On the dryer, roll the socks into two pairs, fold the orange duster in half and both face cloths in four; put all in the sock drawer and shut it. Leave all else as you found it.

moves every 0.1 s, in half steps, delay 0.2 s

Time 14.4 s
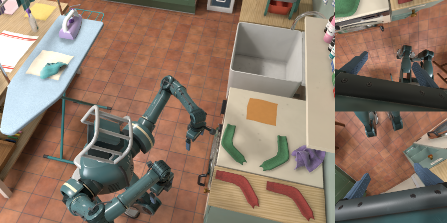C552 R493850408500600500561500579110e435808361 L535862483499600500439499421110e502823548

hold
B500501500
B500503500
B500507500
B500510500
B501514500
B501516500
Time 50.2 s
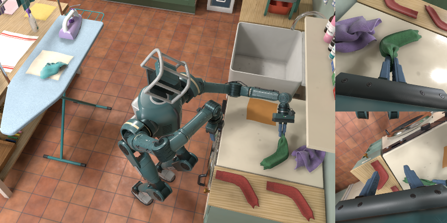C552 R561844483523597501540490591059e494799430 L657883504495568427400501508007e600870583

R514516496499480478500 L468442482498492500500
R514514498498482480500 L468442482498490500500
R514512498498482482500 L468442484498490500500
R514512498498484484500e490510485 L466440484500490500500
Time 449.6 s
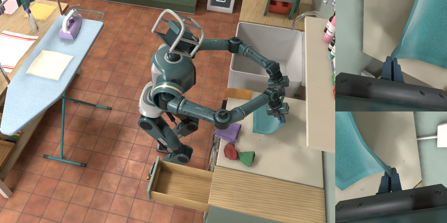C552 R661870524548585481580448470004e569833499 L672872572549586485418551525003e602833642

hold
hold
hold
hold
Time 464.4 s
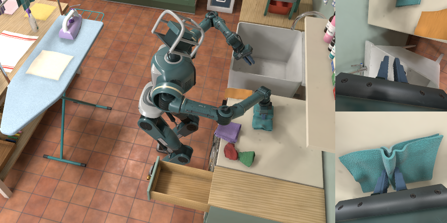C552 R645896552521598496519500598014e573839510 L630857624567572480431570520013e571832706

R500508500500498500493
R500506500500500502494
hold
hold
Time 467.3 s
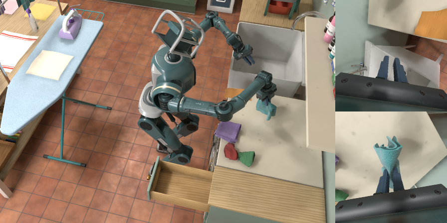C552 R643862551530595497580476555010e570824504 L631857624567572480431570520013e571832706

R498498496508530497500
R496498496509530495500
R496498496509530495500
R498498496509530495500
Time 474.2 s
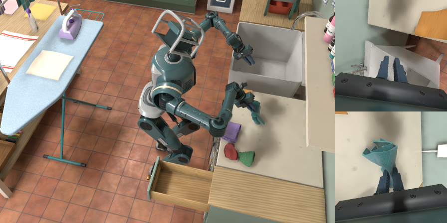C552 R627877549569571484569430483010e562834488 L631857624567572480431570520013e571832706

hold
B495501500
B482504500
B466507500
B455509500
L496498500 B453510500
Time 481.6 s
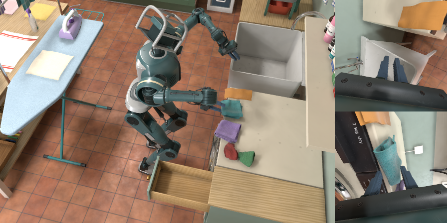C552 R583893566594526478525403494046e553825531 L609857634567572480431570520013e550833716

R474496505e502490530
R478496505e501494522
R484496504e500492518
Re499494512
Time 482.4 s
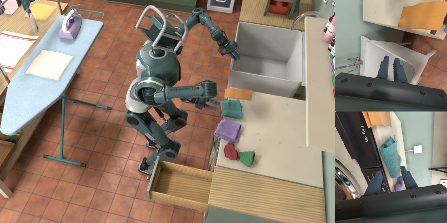C552 R577892568594526478525403494046e553821539 L609857634567572480431570520013e550833716

R504494500501496512500
R506494499502496516500
R510494501504494520500
R510496501504494520500
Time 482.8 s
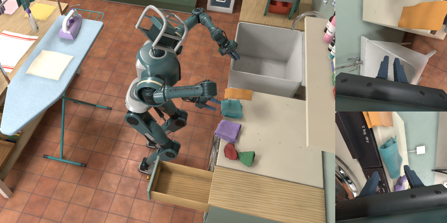C552 R578891568592534481533406494062e551816535 L609857634567572480431570520013e550833716

R512498501504494520500
R512500501504494520500
R514502498502494518500
R516502498502496516500
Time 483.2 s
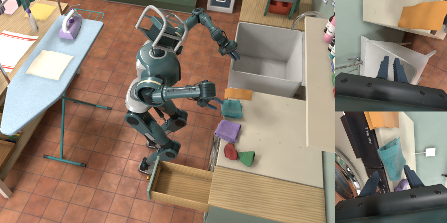C552 R580891568587547486547412493062e548810527 L609857634567572480431570520013e550833716

R518504498501498510500
R520508498503498506500
R522512497501498506500
R524516497501498506500
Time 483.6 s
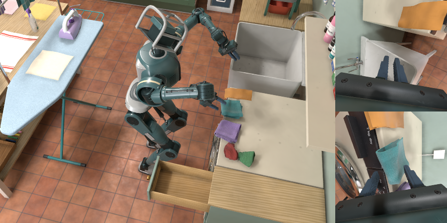C552 R584892567583555488554416493062e546807522 L609857634567572480431570520013e550833716

R524518497501498506500
R522518497
R518514498500500502500
R512510499500500502500
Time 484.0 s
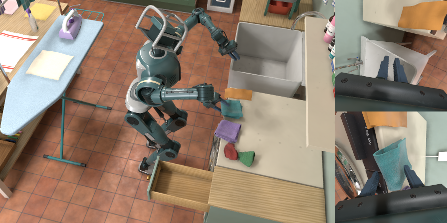C552 R589895567581558489557418493062e546809521 L609857634567572480431570520013e550833716

hold
R502502500
hold
R500500500
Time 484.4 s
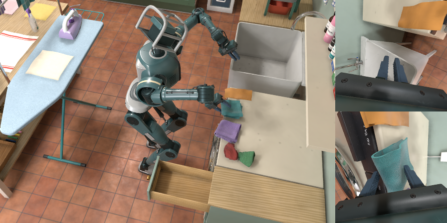C552 R591896567580559490558419493062e546810520 L609857634567572480431570520013e550833716

R500500500500500500460
R500500500500500500460
R500500500500500500460
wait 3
R500500500500500500460
R500500500500500500460
R500500500500500500490
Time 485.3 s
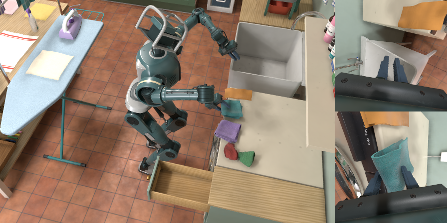C552 R591896567580559490558419493040e546810520 L609857634567572480431570520013e550833716

R500500500500500500490
R500500500500500500490
R500500500500500500490
R500500500500500502492
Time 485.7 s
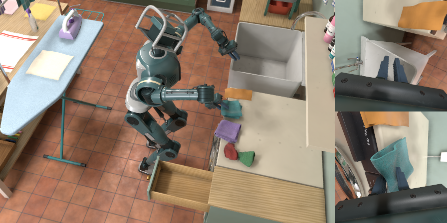C552 R591896567580559490558419493020e546810520 L609857634567572480431570520013e550833716

R500502500500500502492
R500502500500500500494
R498504500500500500494
R498504500500500502494
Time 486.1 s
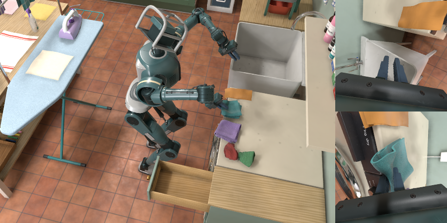C552 R591896567580559490558419493012e546810520 L609857634567572480431570520013e550833716

hold
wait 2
R500500500e500496502
R502494500500498500500e496488502
R504486500
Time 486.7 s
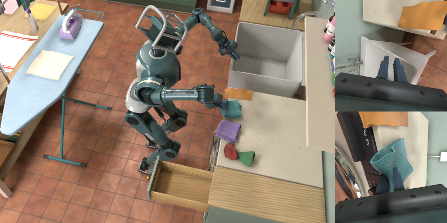C552 R591896567580559489558419492011e546809520 L609857634567572480431570520013e550833716

R506480499
R510472497
R514468496
R518466498500498500500
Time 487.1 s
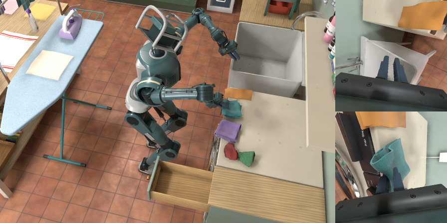C552 R592892567580559490559419493011e544805519 L609857634567572480431570520013e550833716

R524464497
R526462495500500502500
R527458493
R524456495e479466496
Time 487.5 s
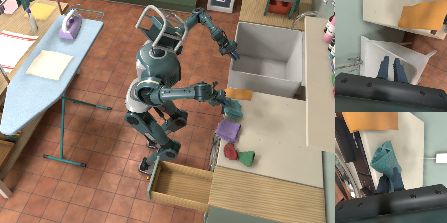C552 R596885566580560491559420493011e541800517 L609857634567572480431570520013e550833716

R521454493
R517446488498500502500e472472481
R512442482e469484461
R507442477e467486458
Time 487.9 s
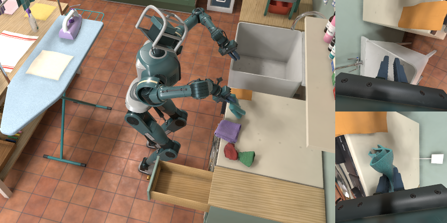C552 R601875564579560491560420493011e536794514 L609857634567572480431570520013e550833716

R501450472500500500500e466482464
R491460461e457480463
R480466450e455496445
R470472435e447512424
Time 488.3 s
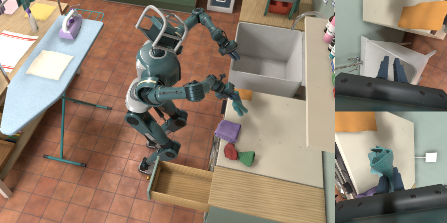C552 R602864559578562491561421493011e528790506 L609857634567572480431570520013e550833716

R463476424500502500500e437526413
R458480418e427540410
R456484417500502500500e421554411
R458492418e419552425
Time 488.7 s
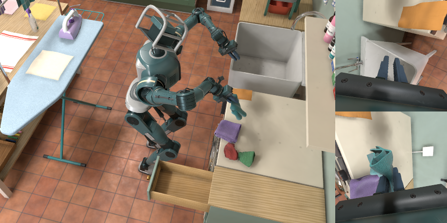C552 R595858545578562490561421492011e514795488 L609857634567572480431570520013e550832716

R459498424500502500500e418556435
R457500427498504500500e419564443
R455500427e414572450
R455500423e405576459
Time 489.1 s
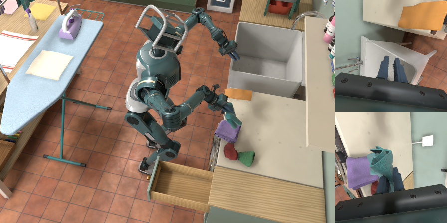C552 R586856527578562490561421491011e497808473 L609857634567572480431570520013e550833716

R453500423500504500500
R453500423
R453502425
R451502425500504500500
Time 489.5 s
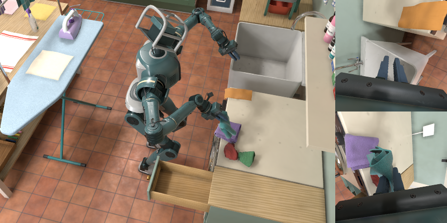C552 R576856511578562488561421490011e476824466 L609857634567572480431570520013e550832716

R451500425
R453500427498504500500
R455502427
R457504427500504500500e439572529
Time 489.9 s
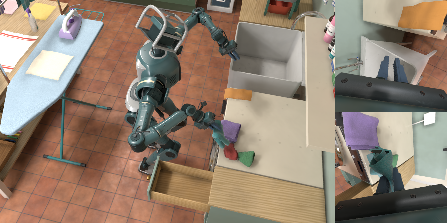C552 R565857495577562487561421489011e456842468 L609857634567572480431570520013e550832716

R457504429e449566532
R460506430e460556533
R460510432498502500500e462544533
R460514432e466540532
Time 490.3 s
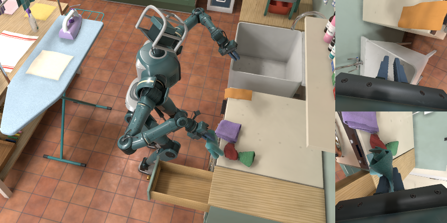C552 R556858480577562485561421488011e445856475 L609857634567572480431569520013e550832716

R458516432500504500500e469534530
R460516434e475526527
R460518434e479522525
R462518438500502500500e484516520
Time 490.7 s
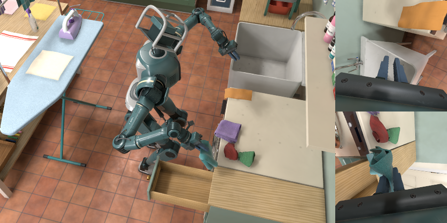C552 R547860465577562484560421487011e438864481 L609857634567572480431570520013e550832716

R467516445500504500500e488514516
R475512459e493510511
R483510472e495508509
R492506485
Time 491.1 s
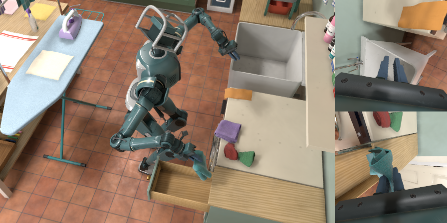C552 R540864453577562483560421487011e435867485 L609857634567572480431570520013e550833716

hold
R500500500
hold
hold
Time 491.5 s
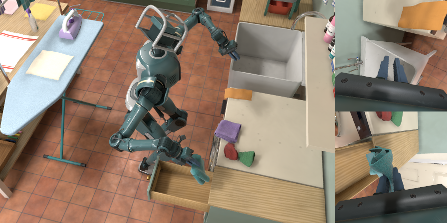C552 R538865450577562483560421487011e435867485 L609857634567572480431570520013e550832716

R498508496
R495520493
R495532489502502500500
R493542489e494516515
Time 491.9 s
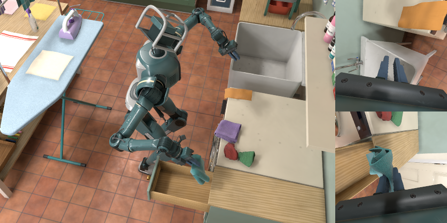C552 R538866449577562483560421487011e434868486 L609857634567572480431570520013e550832716

R495548489500502500500e494518517
R495550489e492514515
R499550490e493512513
R501552494e495514513
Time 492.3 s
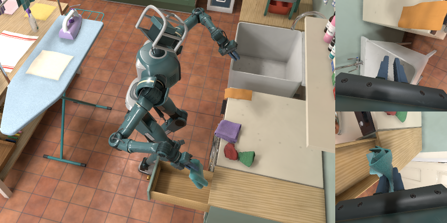C552 R537875447577562482560421486011e432871489 L609857634567572480431570520013e550833716

R504552496e497510510
R505552495e501510508
R510548497e505510505
R512546497e506510501
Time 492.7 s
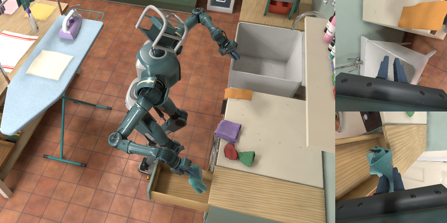C552 R537886445577562482560421486011e432873491 L609857634567572480431570520013e550832716

R516544496e508508499
R518542496e512508497
R522538495e513506492
R522538495e515506492
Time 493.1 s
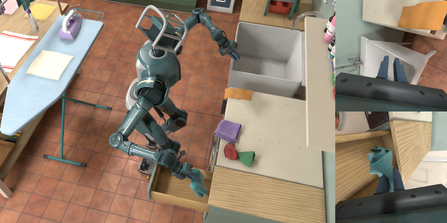C552 R540896444577562482560421486011e434875491 L609857634567572480431570520013e550832716

R518536496e513506494
R514532496e512508497
R504528500e504508502
R494524503e497508508
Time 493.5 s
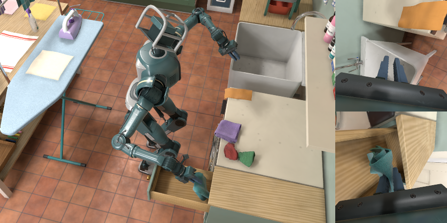C552 R544905443576562482560421486011e437876490 L609857634567572480431570520013e550833716

R484522504e490508515
R481520506
R477518507
R476516505e479490511
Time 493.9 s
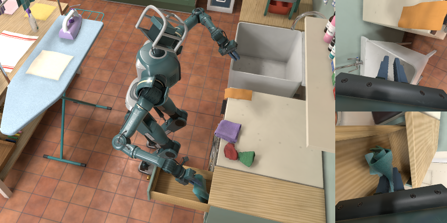C552 R543910444577562482560421486011e435878492 L609857634567572480431570520013e550832716

R476514505e478482505
R476514505502500502500e480482502
R477512507e482484504
R479510507500500502500e484484504
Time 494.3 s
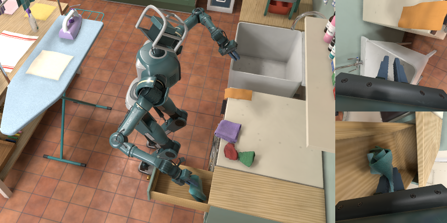C552 R538913445576562482560421486011e431875494 L609857634567572480431570520013e550833716

R482508504e486484502
R488506501e490484497
hold
hold
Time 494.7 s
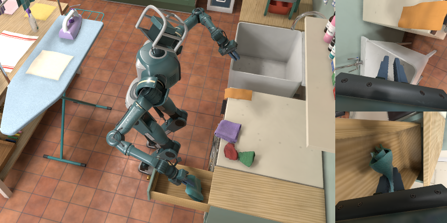C552 R534915446576563482561422486011e427872494 L609857634567572480431570520013e550833716

R500500500
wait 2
R498502500502502502500
R494506501e497486494
R492508499e495480493
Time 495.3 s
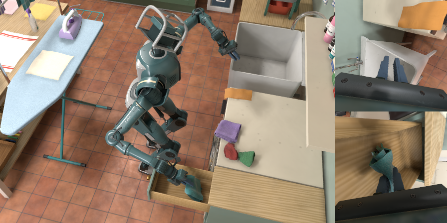C552 R533916446575563482561422485011e427871494 L609857634567572480431570520013e550833716

R492508499500502502500e495484495
R494510499e496490496
R494510499502504502500
R492510499
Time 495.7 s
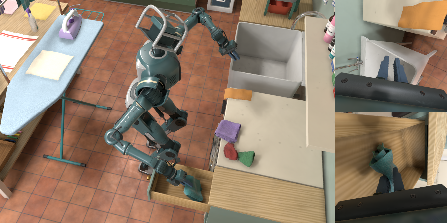C552 R532917446575564481562423485011e426868493 L609857634567572480431570520013e550833716

R492510499
R494512499500502502500
R494512499500504502500
R496510498
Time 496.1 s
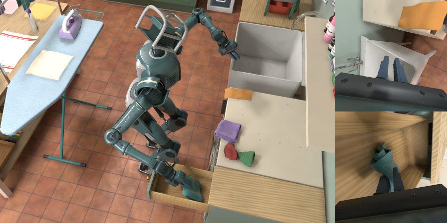C552 R530920446574565481563424483011e426868493 L609857634567572480431570520013e550833716

R496510498502504502500
R496510498
R496510498
R496512496500504502500
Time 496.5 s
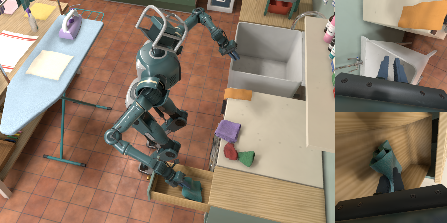C552 R529922445573565479563424482011e426868494 L609857634567572480431570520013e550833716

R496512496
R496510498
R498506498502502502500
hold
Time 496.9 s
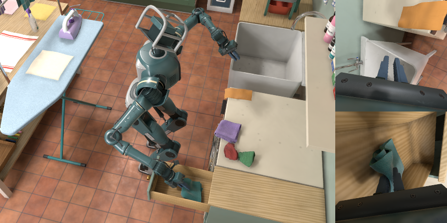C552 R529924445572566478563425481011e426869494 L609857634567572480431570520013e550833716

hold
hold
R498500500500500500523
hold
hold
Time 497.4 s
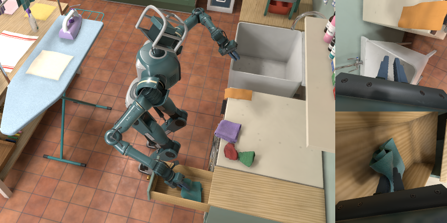C552 R529924445572566478563425480011e426869494 L609857634567572480431570520013e550833716

hold
hold
hold
hold
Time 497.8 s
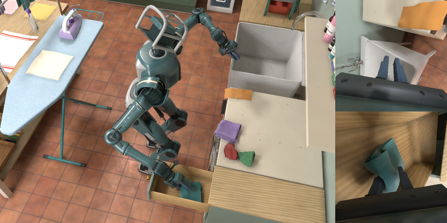C552 R528924445572566478563425480034e426869494 L609857634567572480431570520013e550833716

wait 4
R496498500
R492494503500500502500
R488490503501500506500e493496505
R486488504501500510500
R484486504503500512500
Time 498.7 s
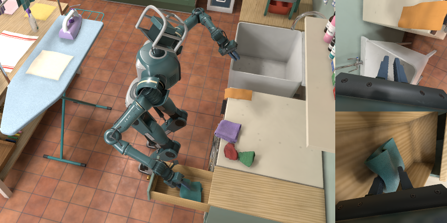C552 R527923445570568478565426480034e425868494 L609857634567572480431570520013e550833716

R483482506503500512500
R483482506503500512500
R483480506503500512500
R486476504503500510500
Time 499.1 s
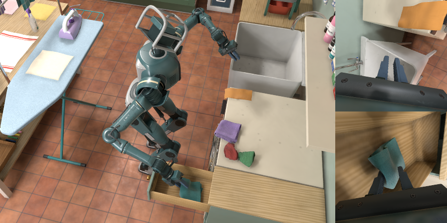C552 R523920446564574480571433479034e423864494 L609857634567572480431570520013e550833716

R491470505503502508500
R495464505503502506500e496490500
R495466505503502506500e498492500
R498472504e498492498
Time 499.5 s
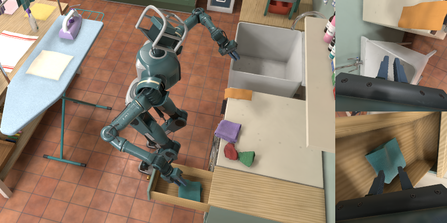C552 R521913447559578481575438477034e422860493 L609857634567572480431570520013e550832716

R498480502500500502500e500494498
R500490500500500502500
hold
hold
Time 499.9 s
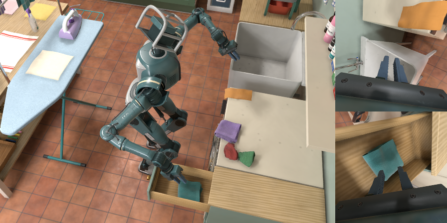C552 R521909448558580481576439476034e422859493 L609857634567572480431570520013e550832716

hold
R504490502500500500526
R510478503
R519464506500500498500
R525454507e511496487
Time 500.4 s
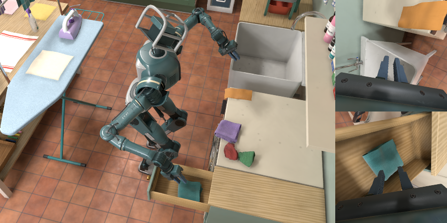C552 R521908448557580481576440475041e422858492 L609857634567572480431570520013e550832716

R532448512e514496482
R536448518e518492478
R541452521500500498500e521490475
R545454523e525490473
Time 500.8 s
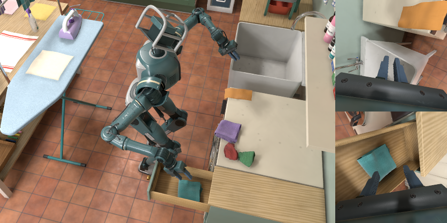C552 R527898450558579481575439476060e425857488 L609857634567572480431570520013e550832716

R550458530500502496500e531488470
R557458536498502496500e532488468
R561460543498500496500
R566462551500500496500
